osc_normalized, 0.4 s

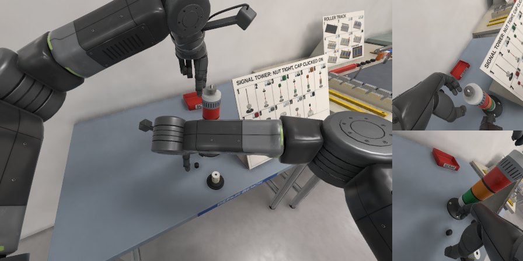R 492 115 50, 0 -1 -100, 94 -33 0, 78, tips 15 0 124, 24 93 125, 6 93 125, -10 40 66, -22 39 59. L 581 114 257, 0 0 -100, -99 -16 0, 33, tips 15 -23 125, 24 -71 125, 7 -70 126, -10 -40 66, -21 -39 60. Base. Head 13 31. Camera 182 23 465, 71 20 -67, 23 -97 -4

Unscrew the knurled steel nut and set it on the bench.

[0.001, -0.003, 0.000, 0.000, 0.000, 0.000, -0.63, 0.000, 0.000, 0.000, 0.000, 0.000, 0.000, 0.000, 0.000, 0.000, 0.000, 0.000, 0.000, 0.000, 0.000, 0.000, 0.109, -0.361, 0.001, 0.000, 0.000, 0.000, 0.34, 0.000, 0.000, 0.000, 0.000, 0.000, 0.000, 0.000, 0.000, 0.000, 0.000, 0.000, 0.000, 0.000, 0.000, 0.000, -0.002, 0.002, 0.001, 0.000, 0.000]
